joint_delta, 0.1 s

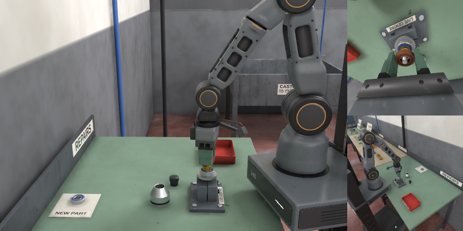R joints 15 4 144 -1 33 11, 319 -68 136, 0 -1 -100, 43 90 -1, 41. Torso joints 575. Base. Camera 612 921 603, -18 -93 -31, -98 20 -1

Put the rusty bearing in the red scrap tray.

R503489500508508703490 B500500500
